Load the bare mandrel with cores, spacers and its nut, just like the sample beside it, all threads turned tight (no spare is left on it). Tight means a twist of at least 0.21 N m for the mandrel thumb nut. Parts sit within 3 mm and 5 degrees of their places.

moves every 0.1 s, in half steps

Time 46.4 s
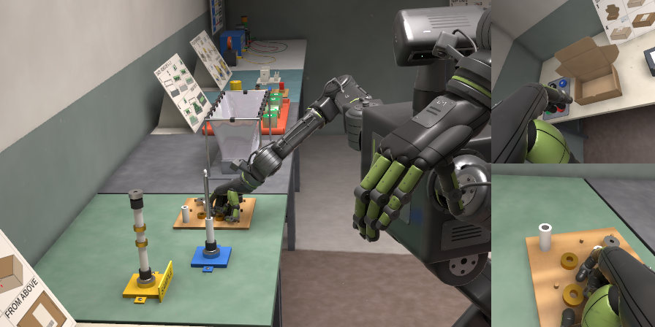C521 R472688640470590468428500569024t517520606i516574608m507544574r490540566l479539560e564608669 L544575406499600500596501527096t515512623i521394624m504394625r487393622l472396602e626573419

hold
Rt500506500
Rt499498499i500498498
Rt500502497i501493496m500500497r500501498l500500498
Rt501507496i502489494r500500497l501500497
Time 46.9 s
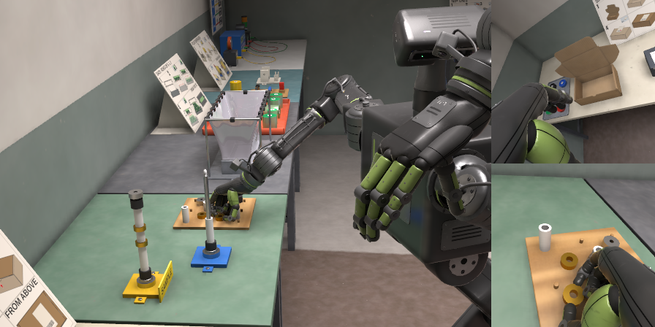C521 R472688640470590468428500569014t517526606i518564607m507544573r490540565l478539559e564608669 L544575406499600500596501527096t515512623i521394624m504394625r487393622l472396602e626573419

Ri502491496m500500497r500500497
R498492499t501511496i502488495m500500497r500500497l501501497
R498472499i502487495m500500497r500500497
R498446499m500500497r500500497l500500498
R498418496500498500500m500500497r500500497l500500498e534488498
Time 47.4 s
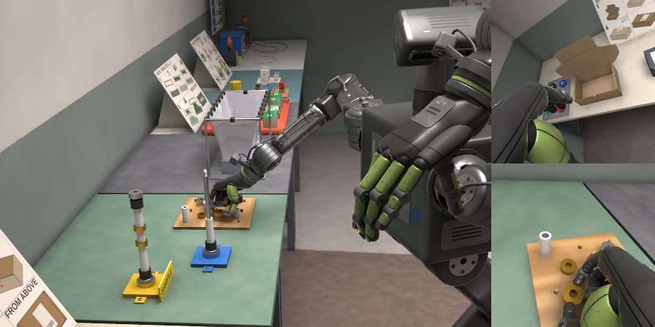C521 R472682640470590468428500569012t518527607i517564608m507544568r490540561l479540555e566607669 L544575406499600500596501527096t515512623i521394624m504394625r487393622l472396602e626573419

R498402489500492500500e539488499 Le501502498
R496394481500486500500t500510495m500500497r500501497l500501498e532486499 Le501504498
R496394473500482500500
R494398465500474500500
R494402458498468499500m500501498r500501499l500501499
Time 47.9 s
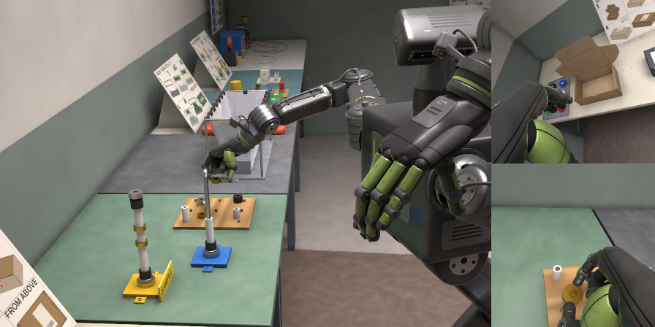C521 R472654634474590465419500558012t518527607i517564608m507544564r490541557l478541552e574603668 L544575406499600500596501527096t515512623i521394624m504394625r487393622l472396602e626573419

R494404451498466499500
R493408441500466500500i502488494r499501499l500501499e475510503
R493416429500468500500t499509496r499501499
R492430419498472499500r500502499
R493448407498476499500
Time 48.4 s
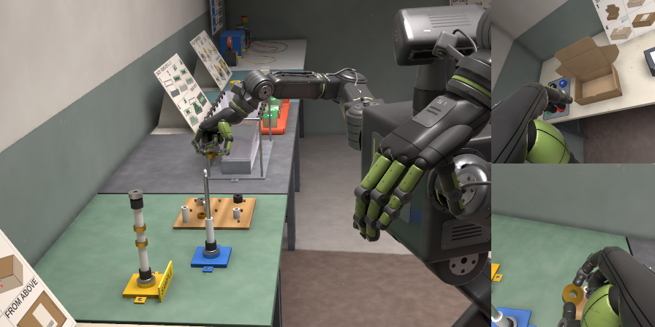C521 R471633620485590460406500534013t518527607i517564608m507545563r490542556l478542551e565604669 L544575406499600500596501527096t515512623i521394624m504394625r487393622l472396602e626573419

R493464400498484499500r500501500
R493480396500492500500
R494492401500496500500
R497500420
R498502447
